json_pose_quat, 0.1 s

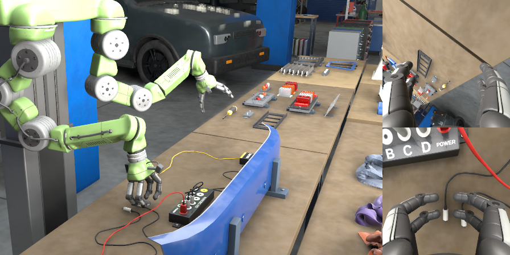R 414 -112 29, 20 5 -98, -10 -99 -8, 24, tips 18 -20 130, 18 20 131, -18 20 131, -18 -20 131. L 351 664 178, 28 50 -82, -80 -35 -49, 126, tips 18 74 147, 18 -74 147, -18 -74 147, -18 74 147. Base. Camera 1043 -1250 705, -37 88 -31, 92 40 2
{"right": {"position": [0.414, -0.112, 0.029], "rotation": [0.033, -0.993, 0.053, -0.101], "gripper": 0.024, "thumb": [0.018, -0.020, 0.130], "index": [0.018, 0.020, 0.131], "middle": [-0.018, 0.020, 0.131], "ring": [-0.018, -0.020, 0.131]}, "left": {"position": [0.351, 0.664, 0.178], "rotation": [0.300, -0.822, 0.484, 0.004], "gripper": 0.126, "thumb": [0.018, 0.074, 0.147], "index": [0.018, -0.074, 0.147], "middle": [-0.018, -0.074, 0.147], "ring": [-0.018, 0.074, 0.147]}, "base": [0.000, 0.000, 0.000]}

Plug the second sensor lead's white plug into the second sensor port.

{"right": {"position": [0.417, -0.110, 0.018], "rotation": [0.013, -0.998, 0.057, -0.033], "gripper": 0.023, "index": [0.018, 0.020, 0.130]}, "left": {"position": [0.351, 0.664, 0.177]}}
